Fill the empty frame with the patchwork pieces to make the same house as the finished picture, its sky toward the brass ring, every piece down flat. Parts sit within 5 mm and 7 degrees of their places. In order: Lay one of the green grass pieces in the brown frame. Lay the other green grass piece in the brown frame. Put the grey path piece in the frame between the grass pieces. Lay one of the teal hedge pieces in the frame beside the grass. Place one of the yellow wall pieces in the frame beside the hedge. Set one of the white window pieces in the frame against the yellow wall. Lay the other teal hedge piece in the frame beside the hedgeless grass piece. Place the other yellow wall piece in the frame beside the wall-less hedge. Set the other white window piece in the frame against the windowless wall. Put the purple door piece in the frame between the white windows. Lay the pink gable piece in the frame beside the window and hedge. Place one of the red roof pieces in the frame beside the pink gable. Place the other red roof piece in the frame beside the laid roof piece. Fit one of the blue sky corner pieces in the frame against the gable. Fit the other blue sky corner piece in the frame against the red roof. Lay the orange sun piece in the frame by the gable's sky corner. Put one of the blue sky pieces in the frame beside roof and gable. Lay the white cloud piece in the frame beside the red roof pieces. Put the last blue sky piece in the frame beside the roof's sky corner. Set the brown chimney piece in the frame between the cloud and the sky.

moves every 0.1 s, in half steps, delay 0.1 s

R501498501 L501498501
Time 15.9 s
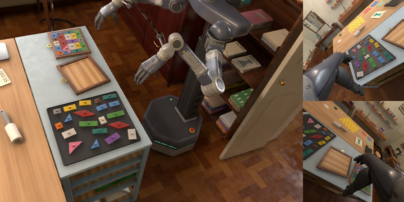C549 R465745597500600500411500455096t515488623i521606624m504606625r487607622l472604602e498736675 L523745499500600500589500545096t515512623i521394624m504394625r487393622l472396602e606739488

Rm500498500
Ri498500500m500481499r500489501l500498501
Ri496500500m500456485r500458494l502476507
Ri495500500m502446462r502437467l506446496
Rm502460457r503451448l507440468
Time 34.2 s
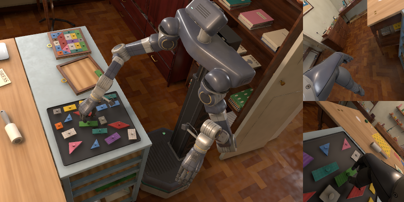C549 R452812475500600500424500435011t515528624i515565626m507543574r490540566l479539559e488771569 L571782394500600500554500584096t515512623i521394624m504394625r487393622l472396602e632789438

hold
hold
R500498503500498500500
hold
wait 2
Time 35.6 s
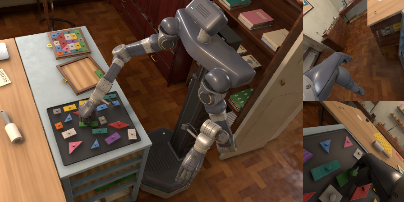C549 R452817475500600500425500434004t515532625i516559626m507543574r490540566l479539559e490772570 L571782394500600500554500584096t515512623i521394624m504394625r487393622l472396602e632789438

Rt500504498i500495498
R501502501t501508497i501493496m500500497r500500497l501501498
R503494503i501494497
R503484506500502500500t501510498i501492498m500500497r500500497l501500497
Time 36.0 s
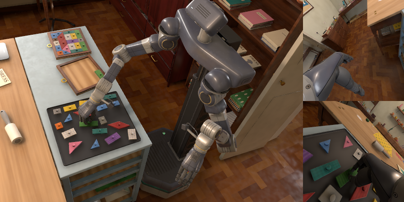C549 R451817475500600500425500434003t515532624i516557626m507543573r490540565l479539559e490772570 L571782394500600500554500584096t515512623i521394624m504394625r487393622l472396602e632789438

R498468513500504500500m500500497r500500497l500500498
R497456525500506500500m500500497r500500497l500500498
R495454549500512500500m500500497r500500497l500500498
R492460575500518500500e511496551
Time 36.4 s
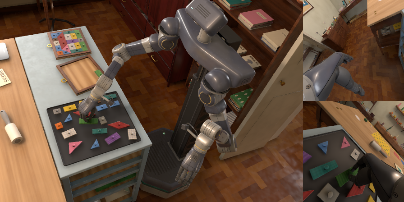C549 R451812478500600500423500436002t515533624i516557626m507544569r490540561l479539556e489771571 L571782394500600500554500584096t515512623i521394624m504394625r487393622l472396602e632789438

R489472595500524500500t500508498m500500497r500501498l500501498e521502564
R488486607500526500500e532510570
R488496610499528499500e540516567
R486498609500528500500m500501498r500501499l500501499e545516563
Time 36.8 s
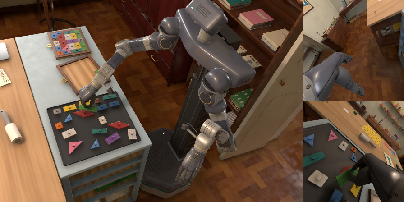C549 R449805497500600500414499450002t515533625i516557626m507544566r490541559l478540553e494772585 L571782394500600500554500584096t515512623i521394624m504394625r487393622l472396602e632789439

R489500609501526499500e548514557
R489498609501526499500e550512554
R488498610501528499500e550510549
R486500609500528500500e552508544
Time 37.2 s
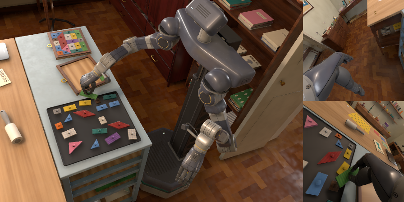C549 R446805521500600499405500469003t515533625i516557626m507545564r490542558l478541552e505775598 L571782394500600500554500584096t515512623i521394624m504394625r487393622l472396602e632789438

R486500609500528500500e551506540
R489500609503528500500e549504536
R489500609503528500500e548502532
R486498609500528500500e545500529
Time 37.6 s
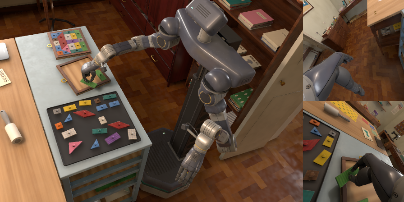C549 R443805545500600500401500490003t515533625i516557626m507545564r490542558l478541552e517777607 L571782394500600500554500584096t515512623i521394624m504394625r487393622l472396602e632789438

R486498609500528500500e541498524
R488498610500528500500e538498522
R488500610500528500500e532496519
R488500607500526500500e527496516
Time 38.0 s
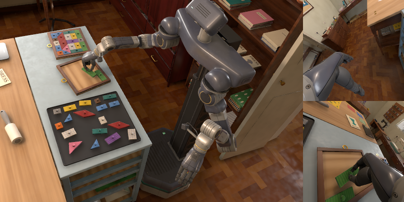C549 R440805569500600499401500511003t515533625i516557626m507545564r490542558l478541552e526777613 L571782394500600500554500584096t515512623i521394624m504394625r487393622l472396602e632789438

R489502597501524499500e521496513
R491506585503522500500e517496509
R492510566501518501500e514498506
R497512548500512500500
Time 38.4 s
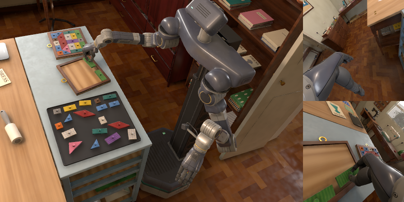C549 R437806590500600500404500529003t515533625i516557626m507545564r490542558l478541552e531776615 L571782394500600500554500584096t515512623i521394624m504394625r487393622l472396602e632789438

R500512528500506500500
R501510513501504501500
R501506504
hold
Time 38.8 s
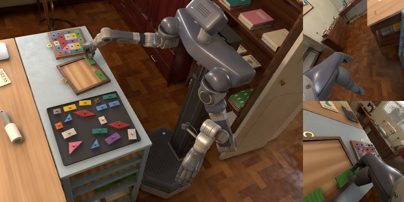C549 R436809597500600500406500535003t515533625i516557626m507545564r490542558l478541552e533777616 L571782394500600500554500584096t515512623i521394624m504394625r487393622l472396602e632789438

Rt502509498r499501499
hold
hold
hold
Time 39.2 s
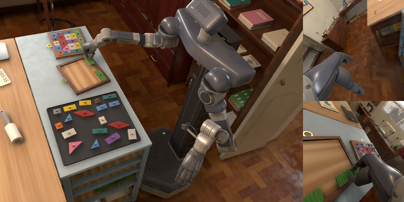C549 R436810598500600500407500536003t515533625i516557626m507545564r490542557l478541552e533777615 L571782394500600500554500584096t515512623i521394624m504394625r487393622l472396602e632789438

hold
R503498497
hold
hold
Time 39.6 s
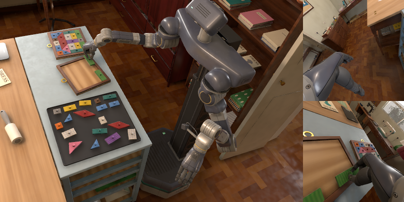C549 R436810597500600500406500535002t515533625i516557626m507545564r490542557l478541552e533777615 L571782394500600500554500584096t515512623i521394624m504394625r487393622l472396602e632789438

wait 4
R503506503500496500500
R503514503500492500500
R504518501
R503518500
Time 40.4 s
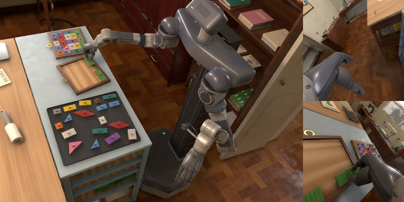C549 R436811597500600500405500533002t515533625i516557626m507545564r490542557l478541552e534777615 L571782394500600500554500584096t515512623i521394624m504394625r487393622l472396602e632789438

R501514501
R503510503t500508498
R503506506
R503502509
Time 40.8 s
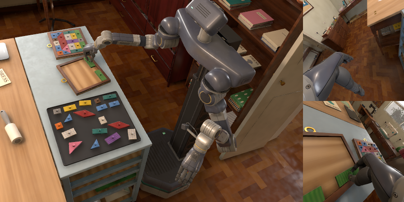C549 R437815598500600500405500532003t515533625i516557626m507545564r490542557l478541552e535779614 L571782394500600500554500584096t515512623i521394624m504394625r487393622l472396602e632789438

hold
R503500503
hold
hold
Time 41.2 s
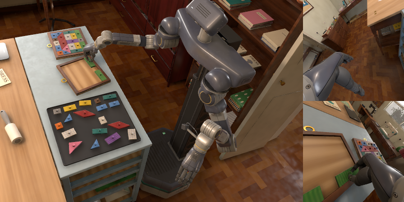C549 R437815598500600500405500532003t515533625i516557626m507545564r490542557l478541552e536779614 L571782394500600500554500584096t515512623i521394624m504394625r487393622l472396602e632789438

Rt500506498i501494498
R503498503t500502499i500498499
Rt500499500i500501500
R501496501t500498500i500502500
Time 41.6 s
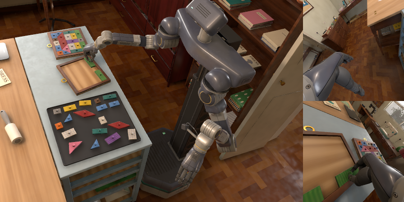C549 R437815598500600500405500532003t515532625i516557626m507545564r490542557l478541552e536779614 L571782394500600500554500584096t515512623i521394624m504394625r487393622l472396602e632789438

R501490501t500497500i500503500
R501482496500498500500t500496500i499504500
R497470483500494500500i499507500m500501503r500499504l501498502
R492464469500490500500t500499500m500499507l501498503e477480511
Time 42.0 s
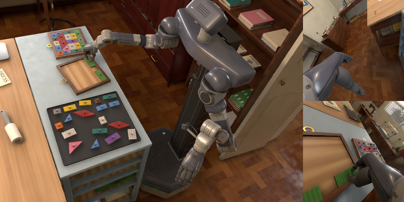C549 R437813598500600500405500532008t515529625i516560626m507545564r490542557l478541552e535778615 L571782395500600500554500584096t515512623i521394624m504394625r487393622l472396602e632789438

R486466446500484500500l500499502e466478508
R481472423500478500500m499500503r500500502l500500502e456484498
R475482406499472501500m499500502r500500502e449486491
R473490398499470501500m500500502r500500502l501500502
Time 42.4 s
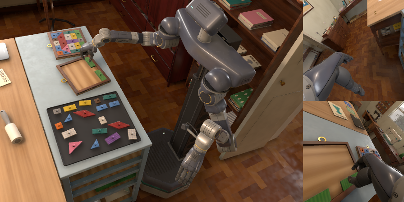C549 R434806587500600500402500521012t515528625i515566626m507544571r490541561l478539555e528774616 L571782394500600500554500584096t515512623i521394624m504394625r487393622l472396602e632789438

R471496396500468500500i500499499m500500502r500500502
R471498396500468500500m500500502r500500502l500500502
R473498398499468501500r500500502l500500502
R474498397499468501500e439482467
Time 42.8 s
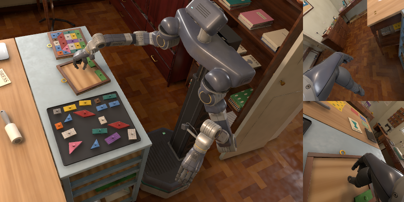C549 R427805564500600500400500497011t515528625i515565625m506544573r490541564l479539558e515772611 L571782394500600500554500584096t515512623i521394624m504394625r487393622l472396602e632789438

R473498395500468500500m500500501r500499501l501500501e438478463
R473498395500468500500r500499501e437478456
R471498396499470501500e442480450
R473498398499470501500e445480444
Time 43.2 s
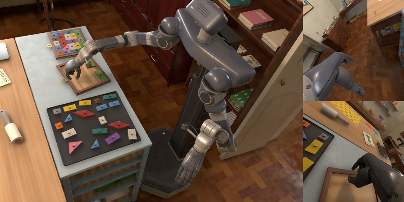C549 R420805541501600500404501473011t515528625i515565625m506544574r490540566l479539559e501767602 L571782394500600500554500584096t515512623i521394624m504394625r487393622l472396602e632789438

R473498398499468501500e445478439
R473500398499468501500e448476433
R471498396499468501500
R473500398499470501500
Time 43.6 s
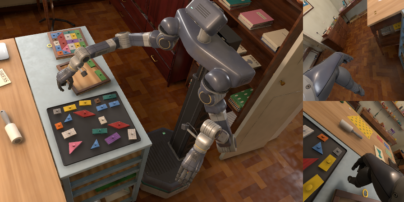C549 R414806519501600500413501451011t515528625i515565625m506544574r490540566l479539559e489762589 L571782394500600500554500584096t515512623i521394624m504394625r487393622l472396602e632789438

R475506406500472503500
R478512421500476503500
R485518442500482500500
R490522462500488500500
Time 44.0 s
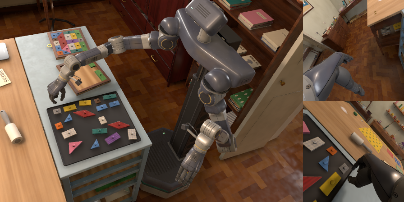C549 R408807498500600500426500433011t515528625i515565625m506544574r490540566l479539559e482758571 L571782394500600500554500584096t515512623i521394624m504394625r487393622l472396602e632789439

R496520482499494501500
R500514494
R501508501
hold
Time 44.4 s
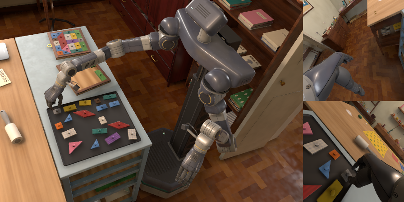C549 R406811492500600500430500429011t515528625i515565625m506544574r490540566l479539559e481758564 L571782394500600500554500584096t515512623i521394624m504394625r487393622l472396602e632789439

hold
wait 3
R501498504
hold
R503498503
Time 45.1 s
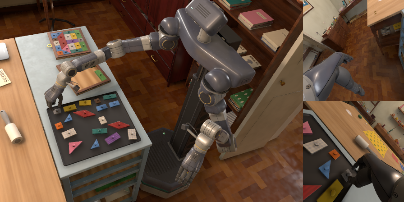C549 R406812492500600500430500429011t515528625i515565625m506544574r490540566l479539559e481758564 L571782394500600500554500584096t515512623i521394624m504394625r487393622l472396602e632789439

hold
hold
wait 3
R501512501
R501524501
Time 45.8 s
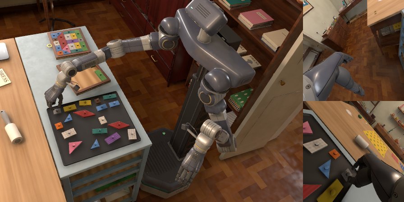C549 R406812492500600500430500429011t515528625i515565625m506544574r490540566l479539559e481758564 L571782394500600500554500584096t515512623i521394624m504394625r487393622l472396602e632789439

R503524500
R501518499t500506499i500497500
R503512500i500496500
R501506501t499506500
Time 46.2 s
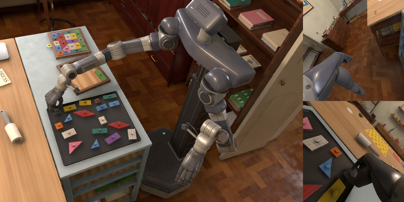C549 R406817492500600500430500429008t515531624i515564625m506544574r490540566l479539559e482760563 L571782394500600500554500584096t515512623i521394624m504394625r487393622l472396602e632789439

Ri500496500
Rt500498500i501496500
Rt500501500i500499500
Rt501506498i501496498m500500499r500500499l500500499
R503492503t501509498i501495498m500500497r500500497l500500497
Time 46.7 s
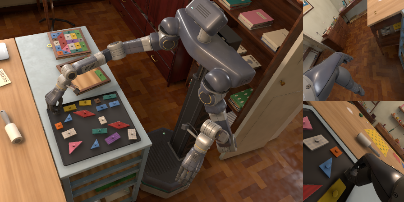C549 R406817492500600500430500429004t515533625i516560625m506544574r490540566l479539559e482760562 L571782394500600500554500584096t515512623i521394624m504394625r487393622l472396602e632789439

R504482504
R506468511500502500500t500506498i501494498m500500497r500500497l501500497e494486520
R510458521500508500500m500500497r500500497
R521454544500518500500m500500497l501501498
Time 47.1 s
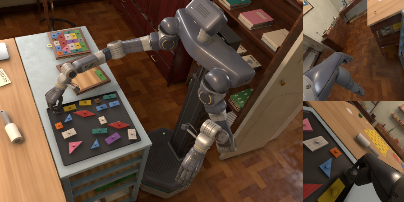C549 R406814493500600500429500429001t516535624i516560625m506544571r490540563l479539556e482759565 L571782394500600500554500584096t515512623i521394624m504394625r487393622l472396602e632789438

R531458565500526500500m500500497r500500497l500501498
R537472581500532500500
R540486587500534500500m500500497r500501498l500501498
R540496589499536499500e539520571
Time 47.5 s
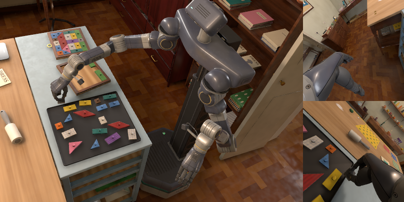C549 R412806506499600500418500443002t515535624i516560625m506544568r490540559l479540554e485760580 L571782394500600500554500584096t515512623i521394624m504394625r487393622l472396602e632789438

R542500591500538497500
R542500591501536499500m500500499r500501499
R542500591501536499500
R542500591501536499500e549522547
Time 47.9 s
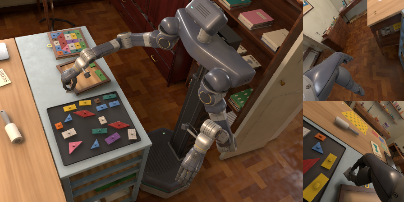C549 R421805525500600500405499468002t515535624i516560625m507544565r490541558l479541552e495766595 L571782394500600500554500584096t515512623i521394624m504394625r487393622l472396602e632789439

R542500591501536499500e551520543
R539500591500538500500e553520537
R540502589500538500500e555520533
R542500591501536499500
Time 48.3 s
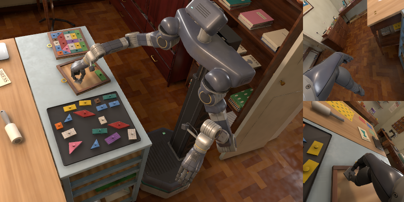C549 R429805545499600499400499496002t515535624i516560625m507544565r490542558l479541552e507771605 L571782394500600500554500584096t515512623i521394624m504394625r487393622l472396602e632789439

R542500591501536499500
R542502591500536497500
R540502589500536497500e554514520
R536504582501534499500e549510516
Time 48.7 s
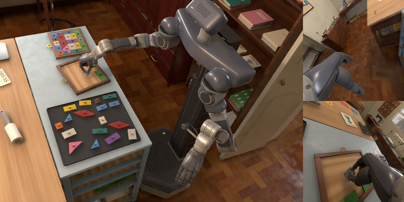C549 R438805565500600499403500523002t515535624i516560625m507544565r490542558l479541552e520776611 L571782394500600500554500584096t515512623i521394624m504394625r487393622l472396602e632789438

R533506571501530499500e544510510
R526510555500522500500
R518512541500516500500
R511514523501510499500
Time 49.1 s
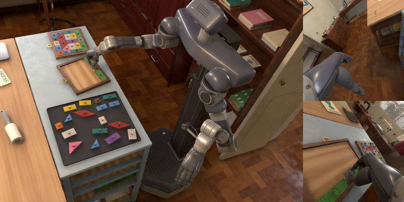C549 R445807580500600499410500544002t515535624i516560625m507544565r490542558l479541552e531778613 L571782394500600500554500584096t515512623i521394624m504394625r487393622l472396602e632789438

R506512511
R504506504
hold
hold
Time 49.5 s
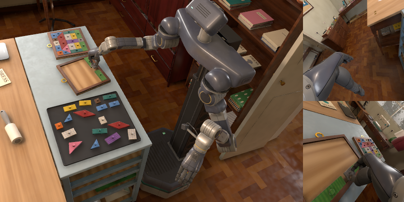C549 R447809583500600500412500548002t515535624i516560625m507544565r490542558l479541552e533780613 L571782394500600500554500584096t515512623i521394624m504394625r487393622l472396602e632789438

hold
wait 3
R504508499500504500500
R506516497500508500500t501507499i500495499
R504516499
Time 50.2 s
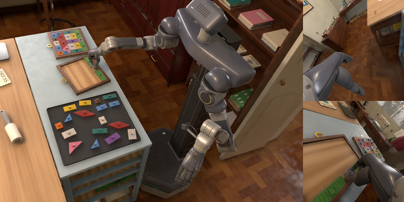C549 R447810583500600500413500549002t515535624i516560625m507544565r490542558l479541552e533780612 L571782394500600500554500584096t515512623i521394624m504394625r487393622l472396602e632789438

R503510500
R503510500
R503510500
R503510503
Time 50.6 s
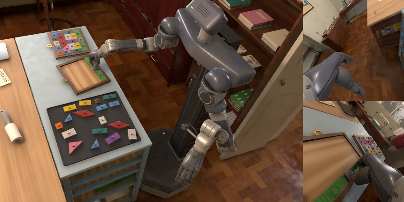C549 R447813583500600500414500551001t515536625i516560625m507544565r490542558l479541552e534782611 L571782394500600500554500584096t515512623i521394624m504394625r487393622l472396602e632789438

R503508503
R504504504
R507502504
hold
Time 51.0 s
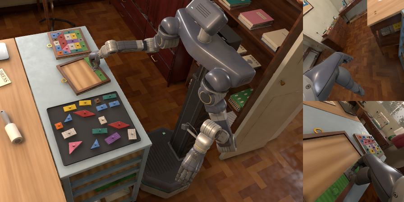C549 R447815583500600500414500551001t515536625i516560625m507544565r490542558l479541552e536782611 L571782394500600500554500584096t515512623i521394624m504394625r487393622l472396602e632789438

hold
R501500501
hold
hold
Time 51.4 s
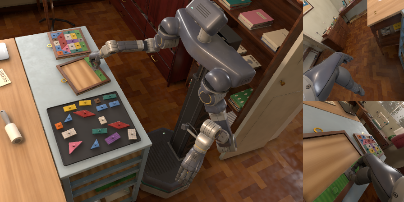C549 R448815584500600500414500551001t515536625i516560625m507544565r490542558l479541552e536783610 L571782394500600500554500584096t515512623i521394624m504394625r487393622l472396602e632789438

Rt501504498i501495498
Rt500501500i500498500
R503498500t500499500i500501500
R503496500t500498500i500502500e499496504
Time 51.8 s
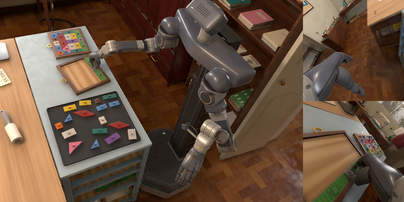C549 R448815584500600500414500551002t515535624i516561625m507544565r490542558l479541552e536783611 L571782394500600500554500584096t515512623i521394624m504394625r487393622l472396602e632789438

R503490500t500497500i500503500e496494507
R503482497t500496500i499504500e494494506
R503470486499498501500t500495500i499503500m500500502r500500502l500500502e487492504
R507462470500492500500i500501500m500501504r500498503l500500503
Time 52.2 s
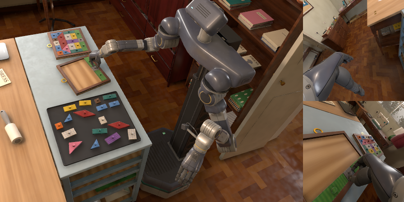C549 R448813583500600500414500551007t515532625i515564625m507544565r490542558l479541552e535782611 L571782394500600500554500584096t515512623i521394624m504394625r487393622l472396602e632789438

R515464446500484500500m500500504r500497504l500499503
R523472424500480500500m500500504r500498503l500500503
R533484408500476500500l500500502e475502488
R539492403500474500500m500500502r500500502l500500502e476502487
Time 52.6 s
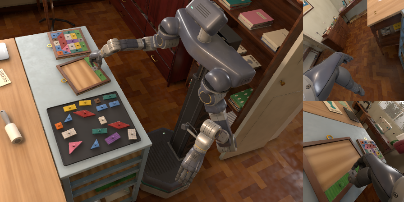C549 R451806572500600500409500542011t515529624i515565625m507544569r490539562l478540556e531781611 L571782394500600500554500584096t515512623i521394624m504394625r487393622l472396602e632789438

R545496403500472500500m500500502r500500502e478506483
R552498404500472500500m500500502e478510477
R557500407500474500500m499500502r500501502l501499502e478512474
R559504411499476499500r500501502e478512472
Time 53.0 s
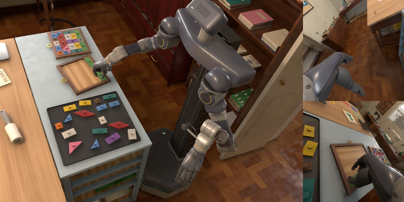C549 R460805551500600501403500523011t515528624i515565625m507544572r490539564l478540558e525782607 L571782394500600500554500584096t515512623i521394624m504394625r487393622l472396602e632789438

R557510419499478499500m500500502e482514473
R552514433500480500500e486514474
R541518451500486500500e496512482
R529522469499492499500e502508490
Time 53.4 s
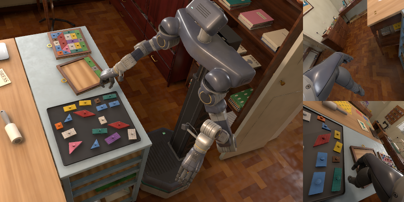C549 R472807533500600501400500506011t515528624i516565625m506544574r490540566l479539559e521785601 L571782394500600500554500584096t515512623i521394624m504394625r487393622l472396602e632789438

R516520485497496500500
R506514494
R501506499500498500500
R501502501
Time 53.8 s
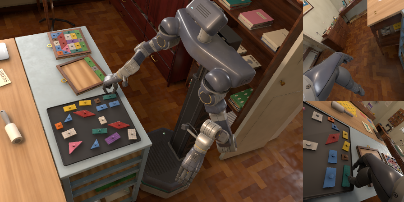C549 R476811528500600500400500502011t515528624i516565625m506544574r490540566l479539560e522786600 L571782394500600500554500584096t515512623i521394624m504394625r487393622l472396602e632789438

hold
hold
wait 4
R501514501
R503526500
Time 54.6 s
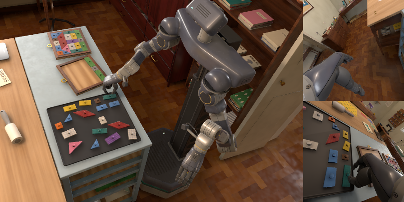C549 R476812528500600500400500501011t515528625i516565625m506544574r490540566l479539560e522786600 L571782394500600500554500584096t515512623i521394624m504394625r487393622l472396602e632789438

R503524500
R501518501t500505500i500496500
R501512501i500495500
R501506501t500505500i500495500
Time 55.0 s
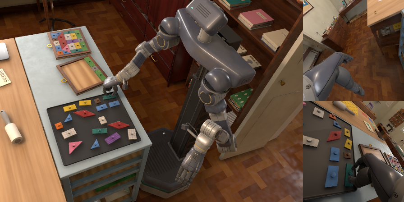C549 R476817528500600500400500501010t515529625i516564626m506544574r490540566l479539560e524786601 L571782394500600500554500584096t515512623i521394624m504394625r487393622l472396602e632789438

Rt500505500i501495500
R501502501t500500499i501494500
Ri501494500
R501502501t500506498i500496498m500500499
